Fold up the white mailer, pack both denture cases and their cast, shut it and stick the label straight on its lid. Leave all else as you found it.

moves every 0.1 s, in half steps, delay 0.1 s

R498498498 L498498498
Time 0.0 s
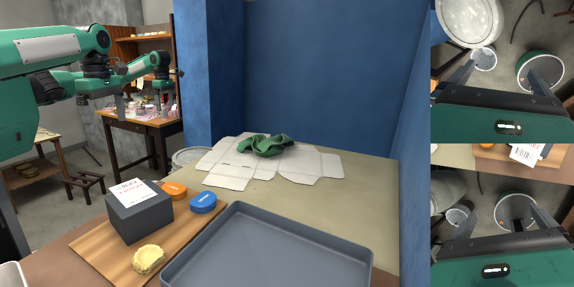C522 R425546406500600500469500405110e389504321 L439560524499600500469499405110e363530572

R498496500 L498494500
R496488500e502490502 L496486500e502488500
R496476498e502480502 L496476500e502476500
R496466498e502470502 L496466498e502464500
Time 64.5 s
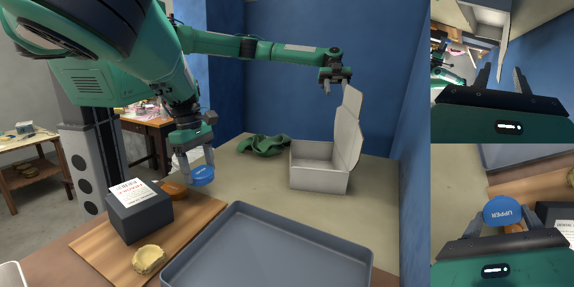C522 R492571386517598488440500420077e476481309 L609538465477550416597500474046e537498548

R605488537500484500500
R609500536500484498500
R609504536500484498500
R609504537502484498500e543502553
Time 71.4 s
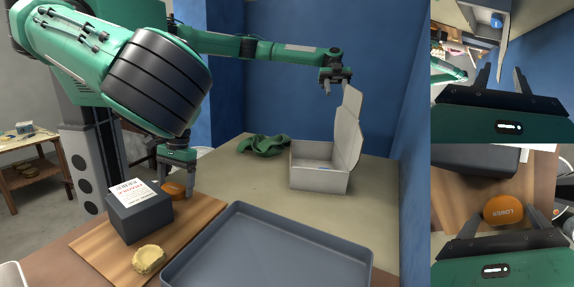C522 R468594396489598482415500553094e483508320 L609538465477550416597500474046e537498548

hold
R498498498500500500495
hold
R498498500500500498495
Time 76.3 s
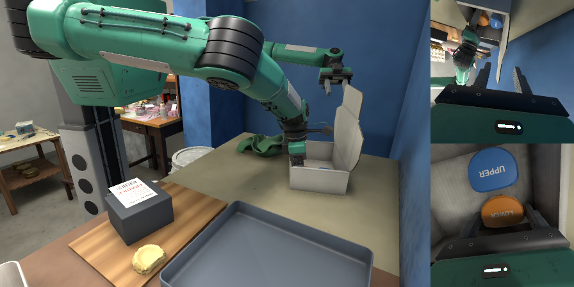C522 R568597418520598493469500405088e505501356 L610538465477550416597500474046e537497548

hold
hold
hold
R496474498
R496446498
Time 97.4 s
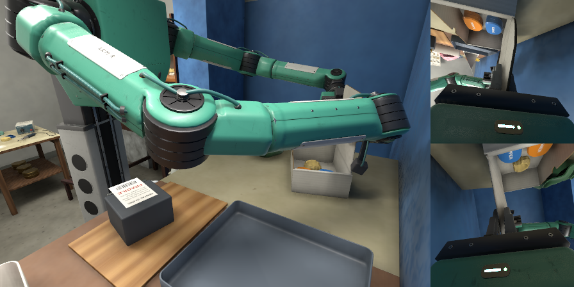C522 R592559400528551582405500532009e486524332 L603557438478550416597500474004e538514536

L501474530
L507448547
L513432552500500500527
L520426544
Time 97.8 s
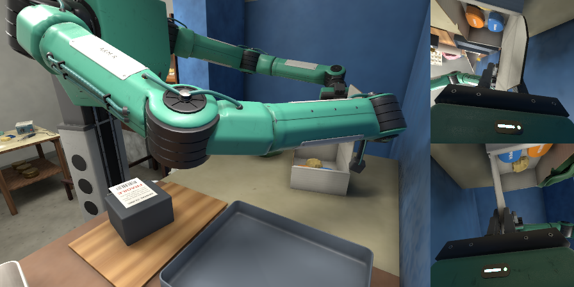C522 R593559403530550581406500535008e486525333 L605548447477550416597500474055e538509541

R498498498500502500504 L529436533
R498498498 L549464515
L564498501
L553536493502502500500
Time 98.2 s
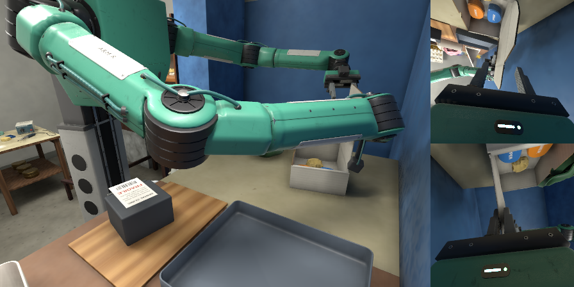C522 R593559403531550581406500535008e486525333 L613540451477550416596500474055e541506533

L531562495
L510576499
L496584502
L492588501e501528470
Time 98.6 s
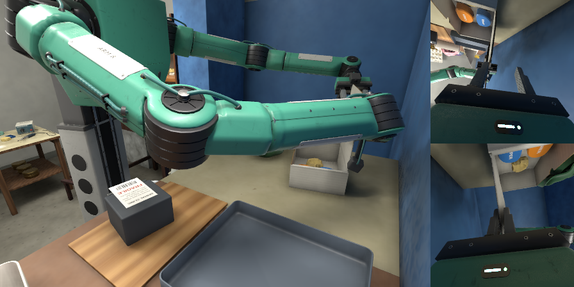C522 R592559403531550581406500535007e486524333 L620546451476547415596500473055e544508520

R506506497 L506506497500500500500e503500488 B500500500
L511506493502500498500
hold
R494498501
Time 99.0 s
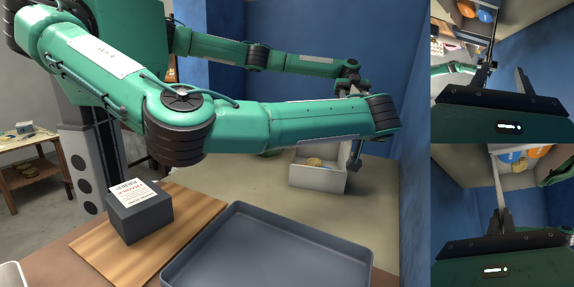C522 R593560403530549582406499535007e486525333 L621546451474543414596503472055e544508518

hold
hold
hold
R500498500500500500490 L498488500
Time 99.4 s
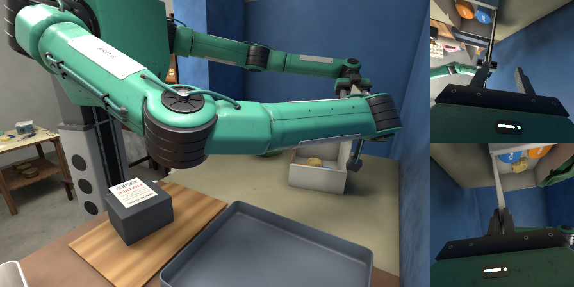C522 R593559403531550581406500535007e486525333 L620546451475545414596502473055e544508520

L500470504
R496498502500498500500 L501452510
R492498501500496500500 L500452516
R488498503500492500500 L499468510
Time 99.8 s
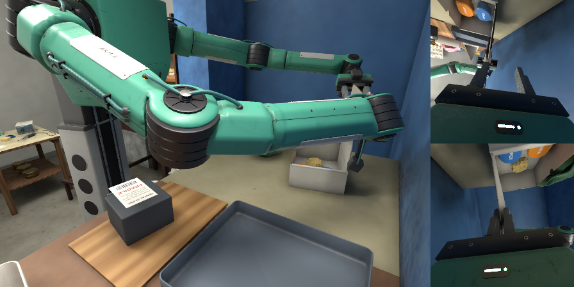C522 R593559403530550582406500534007e486524333 L621539453475546415596501473055e544505523

R488498503500490500500
R490498503500492500500
R492498503500494500500
R492498501 L494496499
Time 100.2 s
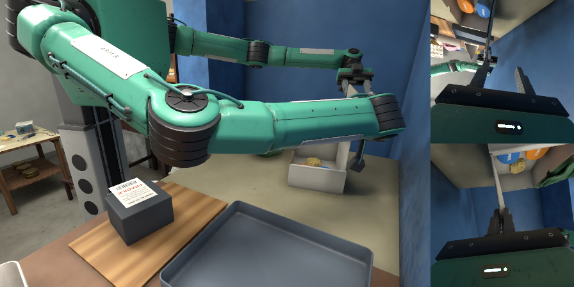C522 R591559404526550583404500530007e487524334 L622538454475546415596501473055e544504523

R494498499500498500500
R496498498500498500500
hold
hold
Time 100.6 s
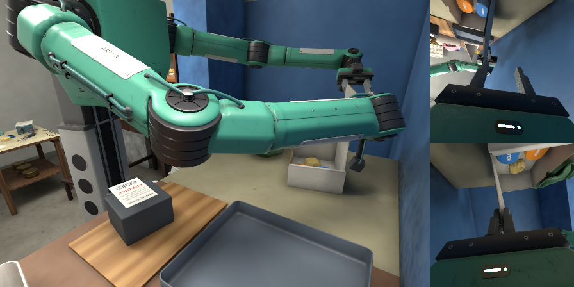C522 R591559404524550583404500528007e487524334 L621537454475546415596501473055e544504523

R496498500
hold
hold
L492498499
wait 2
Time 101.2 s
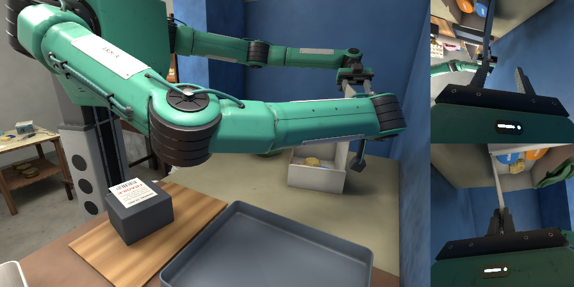C522 R591559404524550583404500528007e487524334 L621537454475546415596501473055e544504524

hold
L506492497504496496500
L517490494509490495500
L521498492508478497500
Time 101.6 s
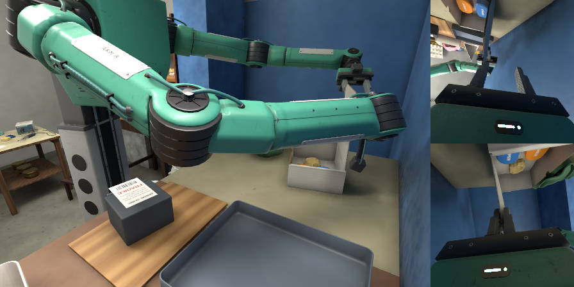C522 R591559404524550583404500528007e487524334 L623537453478548415597500475055e544503524

L521514494504470498500
L509542495500476498500
L497568494498486498500e492534503
L493584493
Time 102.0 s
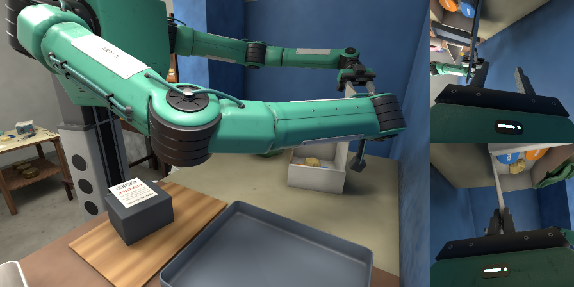C522 R591559404524550583404500528007e487524334 L626543452493550414600500491055e542508530

L490582495500498500500
L490552497
L494516499
hold
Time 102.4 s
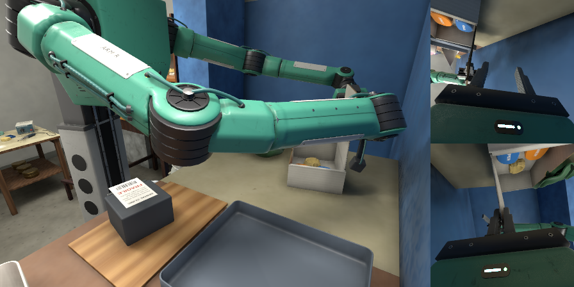C522 R591559404524550583404500528007e487524334 L626557451494550414600500493055e541513527

hold
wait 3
L498496500
hold
hold
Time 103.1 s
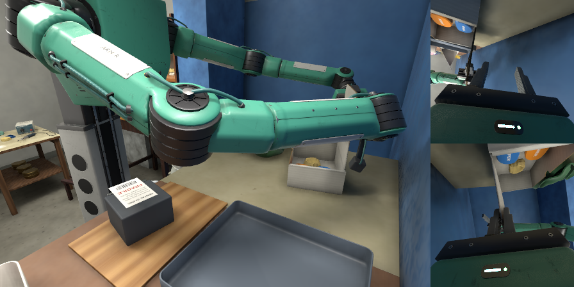C522 R591559404524550583404500528007e487524334 L626557452494550414600500493055e541513527

hold
R500498498500506500500 L469498507500508500500
R502498496500510500500 L440498512500520500500
R504498496500514500500 L429498507500528500500
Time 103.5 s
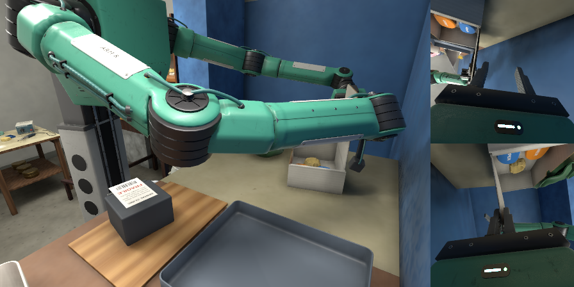C522 R591559404527550583405500531007e486524334 L620557453489550414599500487055e540514531

R504498496498514500500 L431496489500530500500e502498500
R505498494 L437496469500528500500
R505498494500508500500 L442496454500526502500
L453498445500518502500
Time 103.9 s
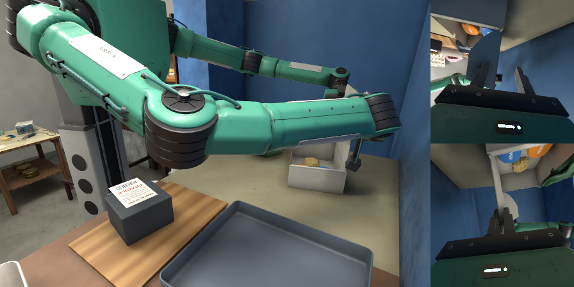C522 R592559404530550582406499534007e486524333 L607557447470550419594500465055e539514532

L466498438500510500500
L482496440
L493496449
L499496468
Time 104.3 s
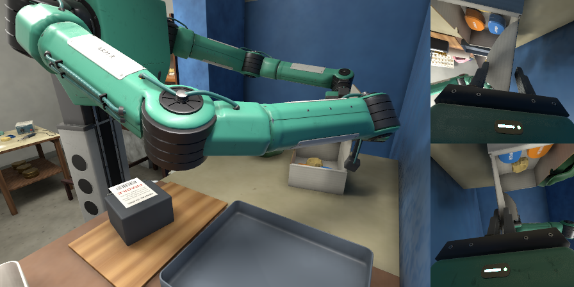C522 R592559403532550581407500537007e485525332 L604557436468550420593500463055e541515526

L502498484
hold
hold
L498498500500500500460
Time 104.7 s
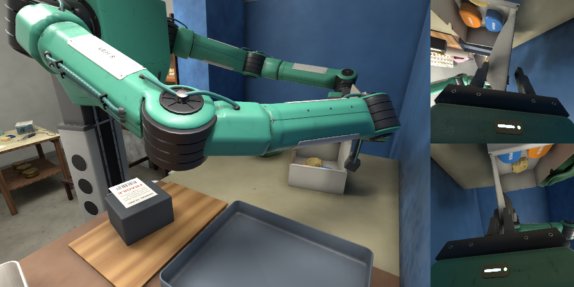C522 R592559403532550581407500537007e485525332 L604557435468550420593500463055e541515524

L498498500500500500460
L498498500500500500464
hold
hold
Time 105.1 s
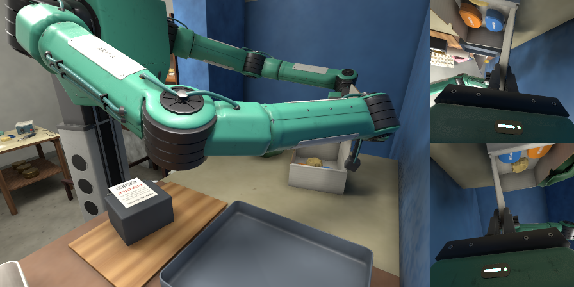C522 R592559404531550581407500536007e485525332 L604557435467550420592500462009e541515523

hold
L498498500500496500497
L498498500500496500497
L498498500500498498497
L498498500500498498497
L498498500500496500497
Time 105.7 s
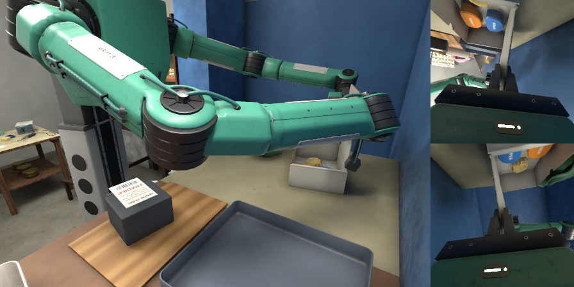C522 R592559404531550581407500536007e485525332 L604557435467550420592500462009e541515523

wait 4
L500498500
R496498498
hold
hold
R488488477500506500519
R479474456500508500500
R470460437500512500500
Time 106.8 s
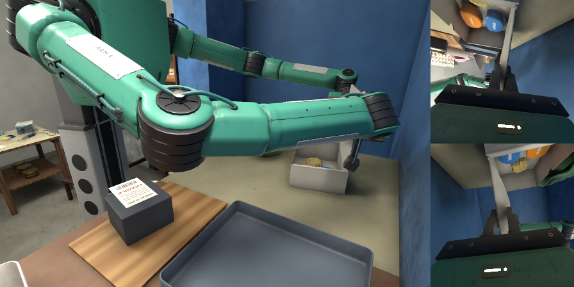C522 R590557399534550580408500539026e482524327 L605557435467550420593500463009e541515523

R466452436500512500500
R462448440
R461444454494496497500 L496500500498500498500
R461440492477476492500 L490500501495500489500
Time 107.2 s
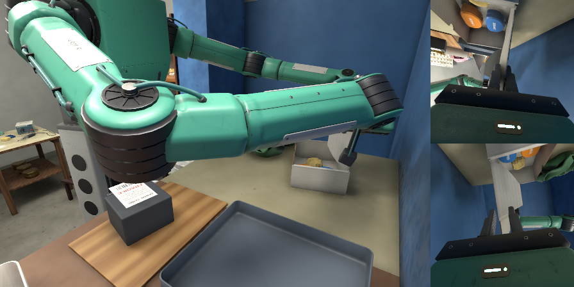C522 R583547387538551577410501543026e473519315 L604557435468550419593499463009e541515524

R462442534459454484534 L481502506492500479500e488506539
R467448563450444481500 L475504511487500468500
R470454571448442480500 L468508515484500460500
R476466572450444481500 L466512517483500454500
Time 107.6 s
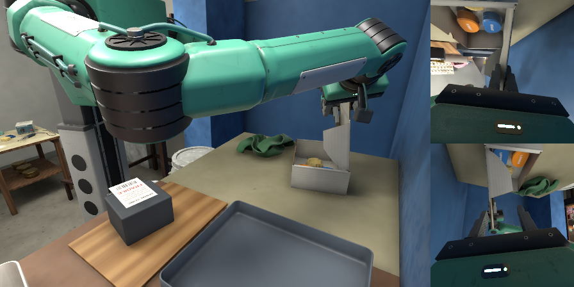C522 R576535397518572567402522503060e483504319 L600558436479548415590476464009e536518537

R482478575450444481500 L466514515481500454500
R488492579448442480500 L470518513482500456500
R494502580448442480500 L473518511484500460500
R496508580448444480500 L477518510488500465500e469528527
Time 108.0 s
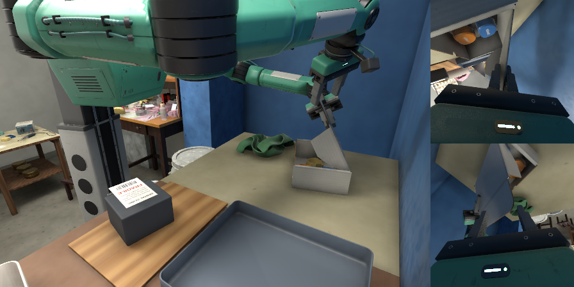C522 R574533414506592540415526453061e497491335 L594561439494541409577444470009e527526549

R500508580450444481500 L479516506491502473500e478522516
R502510581450444479500 L486510501496502483500
R500514574452446479500 L494504499
R500532558460454482500
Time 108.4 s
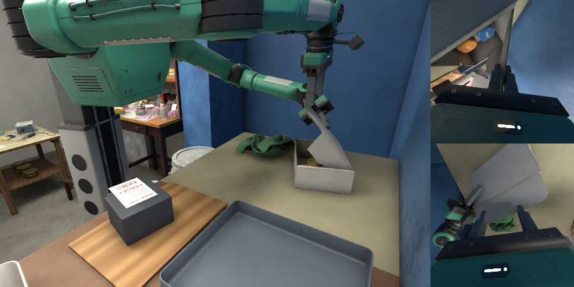C522 R575536431510599506446511416060e507481358 L592563440499537407569433473009e523529552

R496552540467464487500
R481550524479480488500
R466538517491494487500
R461542512495500485500 L498498498500500500500
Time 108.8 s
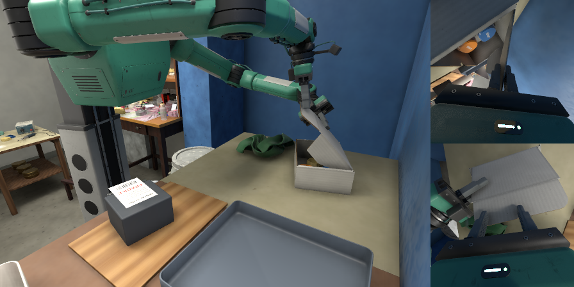C522 R572545438520598491462499408060e508481366 L591564440499537407569433472009e523529552

R465554510495500487500
R479562506497500488500
R494562501497502488500
R507554495497502488500
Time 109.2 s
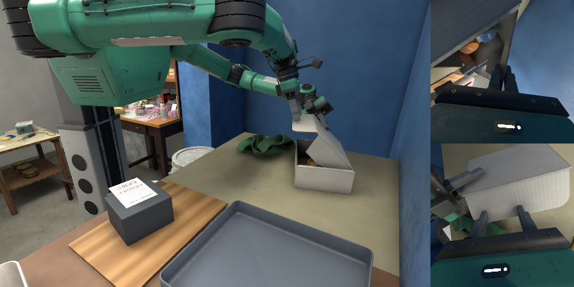C522 R569557440530595487462500408060e508485366 L591564440499537407568433472009e523529552

R513548493495500489500
R515544492495500489500
R515542492495500489500 L498492498498500500500
R511544491 L492502501493500487500
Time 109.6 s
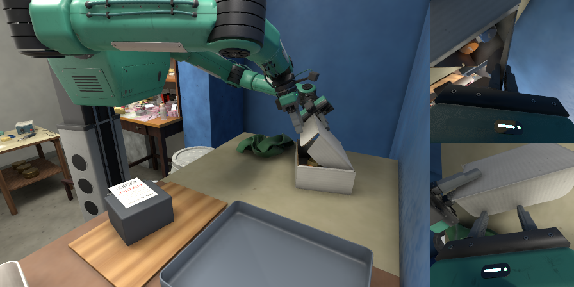C522 R572566438538591484462500407060e509489368 L592564440499537407568432472009e523529552

R507542493 L483512504487500474500
R503538494 L479520506485500468500
R501534494500502498500 L475522505485502468500
R501526494 L477522506487502470500
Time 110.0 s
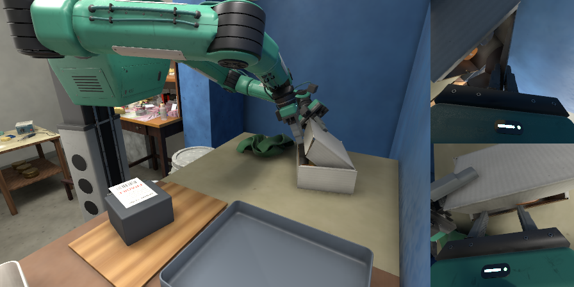C522 R572575439538591484463500407060e508494370 L590567441507527404551417480009e516537554

R499516494 L479522504491502475500
R496508496 L481520504492504481500
R496502498 L484516502495504487500
R498498498500504498500 L488508501497502494500
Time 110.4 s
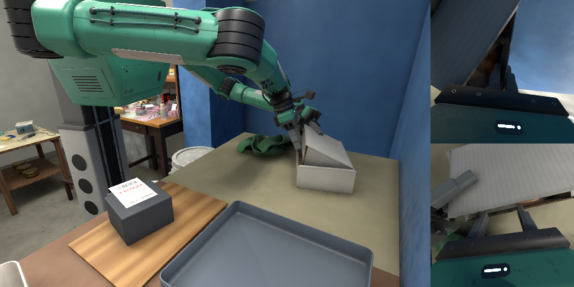C522 R571578439539591484463499407060e508496370 L588571442511519402537408486009e511544553

R500496496
hold
hold
R500494496 L490506499499502494500
R500490496 L490512501497502488500e491514493
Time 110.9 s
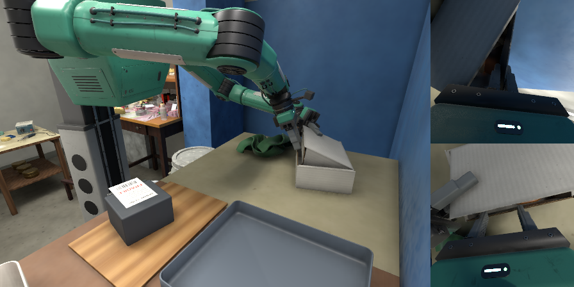C522 R571578439539591484462499407060e508496370 L588571442511519402536408486009e510546553

R498486498500494498500 L490510501497502492500e493512493
R494482497500488498500 Le498506496
R481474490500490500500
R470460481
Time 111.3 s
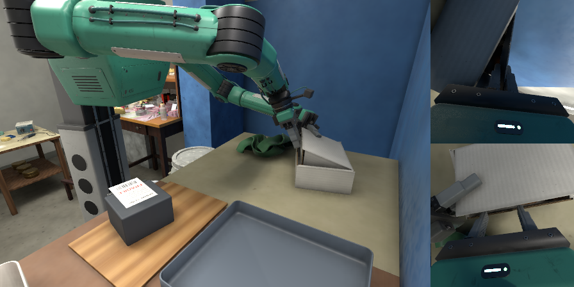C522 R570576439540591486468499405060e508494367 L587572442512516402531406488009e509547553

R481442470502500502500
R502436460503502506500
R531464451505502511500
R548498449505500513500
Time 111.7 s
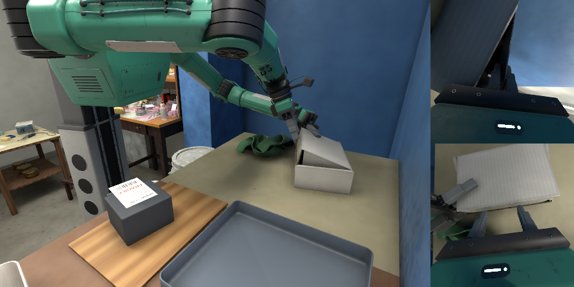C522 R568565432537592487468500405060e507487359 L587572442511516402531406488009e509547553

R542522460503500512500
R524528482503500510500
R508518497
L498498500500500500510
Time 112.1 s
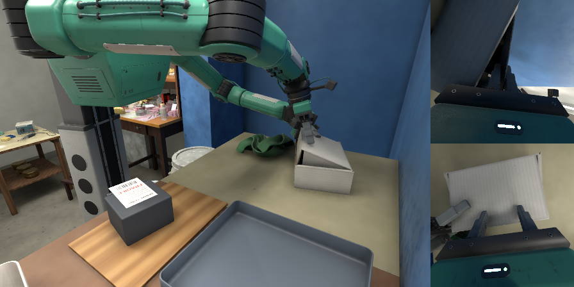C522 R576569425529595490468500405060e506491358 L587573442511516402531406488009e509547553

L496496500
L496494504
L496494518
L494490536
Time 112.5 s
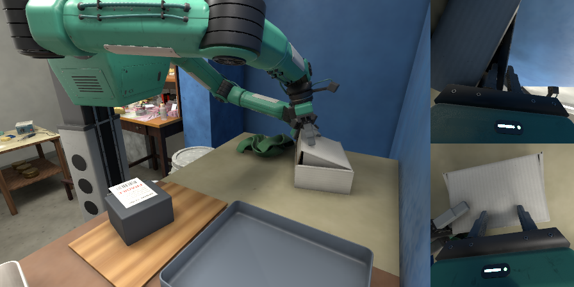C522 R576570425529595490468500405060e506491359 L586573443511517402531406487019e508546554

L490486561
R496502500500500500500 L488478579
R494514501502500504500 L490468579
R490526501503500508500 L489458565e485466545
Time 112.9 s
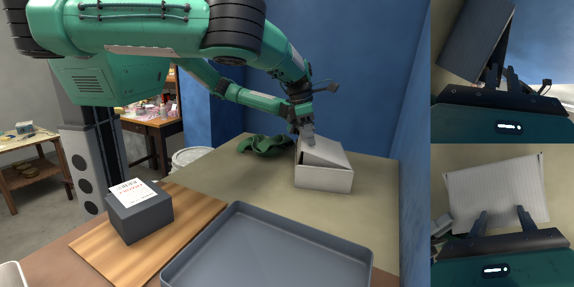C522 R576570425529595490468500405060e506492359 L585569457511517402531406488019e503542564

R490536501503500508500 L493442552e492458541
R490538501 L494428538500500500540e496456536
R492532499500500500500 L493436525498500500540e497466526
R494524499 L494456515498500500540e501480514
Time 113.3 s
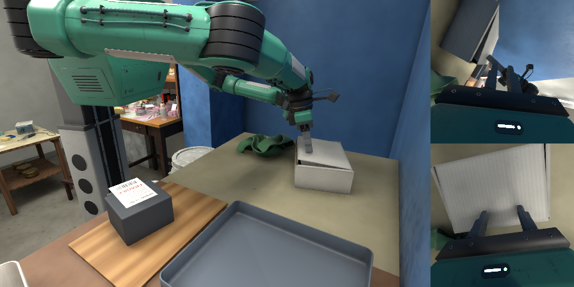C522 R574579426524597492468500405060e506497360 L584555468511516402531406488044e501533573

R496516500 L497476508500500500526e502492504
R498512500 Le504500498
R498508498
hold
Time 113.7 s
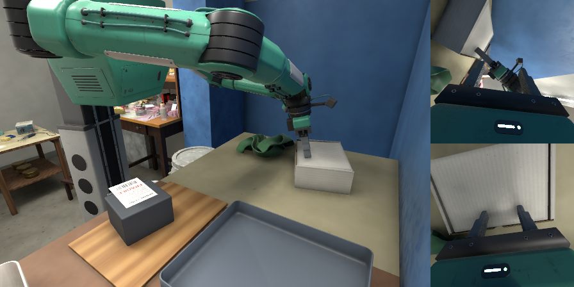C522 R574580426525597492468500405060e506498360 L583552469511516402531406488070e501531574

hold
hold
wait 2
R498490498 L525494535e501512490
R496468496 L549490569e505510488
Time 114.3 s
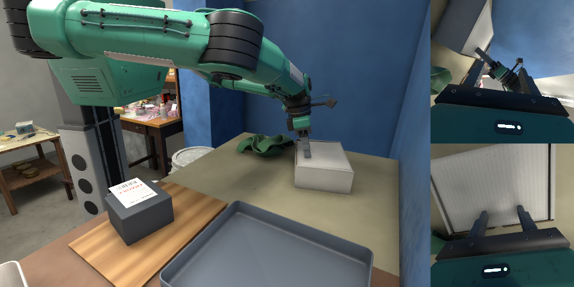C522 R574580426524597492468500405060e506498360 L584553470511516402531406488070e501532574

R493428487 L558488584e515498490
R483400474496498500466 L556484584e523492488
R461406446480486500500 L556484584e530492483
R440436423462474500500 L552486576e534490479
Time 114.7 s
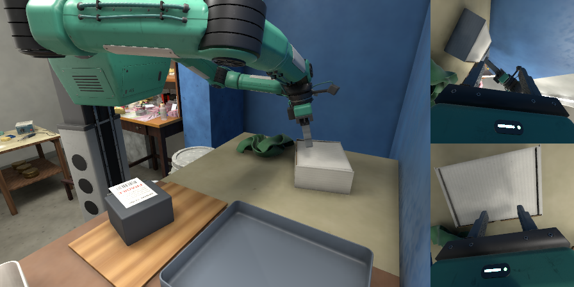C522 R572565422525596489470497405045e505486353 L597550488511516402531406488070e504531572

R425464408452466501500 L533492548
R417484405448464501500 L510496515
R414492402448464501500
R416492403448466501500
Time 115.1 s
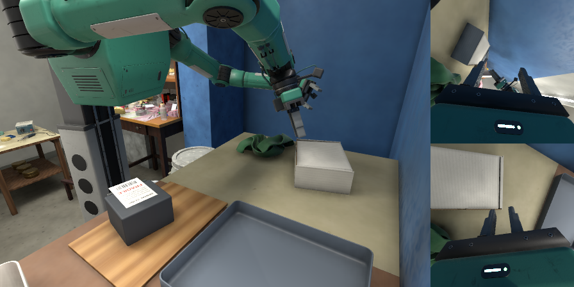C522 R556558404531588464494464407026e501473345 L603549497511516402531406488070e506530571

R416492401448466501500
R415492405448466501500
R417492407448466501500
R417492409448464501500
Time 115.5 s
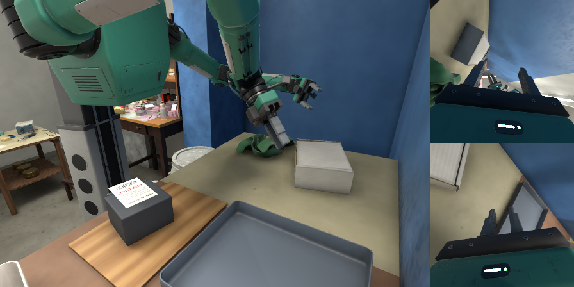C522 R538557384543570443516432428026e498463341 L603549497511516402531406488070e506530571

R417490409448464501500
R424490416450468501500
R451492449468482501500
R482496482488494501500
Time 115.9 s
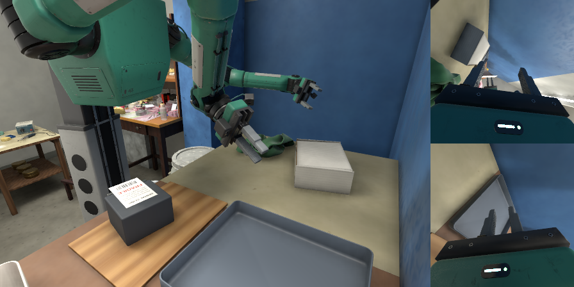C522 R522555366558548434531412463026e497459342 L603549496511516402531406488070e506530571

R496498496
hold
hold
hold
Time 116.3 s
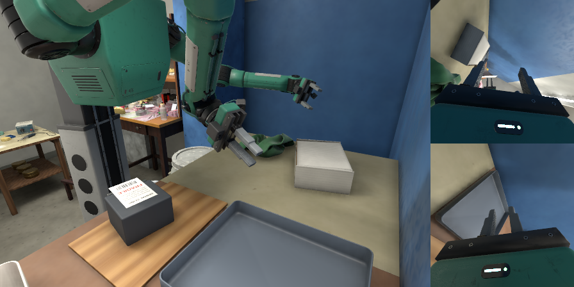C522 R522555365558547434531412465026e497458342 L603549496511516402531406488070e507530571

L496496498
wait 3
B495500500
B486500500
B475500500
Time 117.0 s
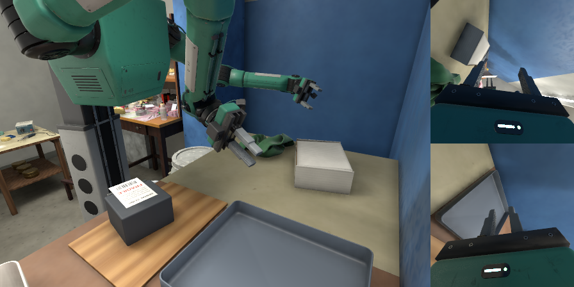C522 R521556366558547433531412465026e495458343 L603549497511516402531406488070e504530572

B466500500
B457500500
B449500500
B442500500
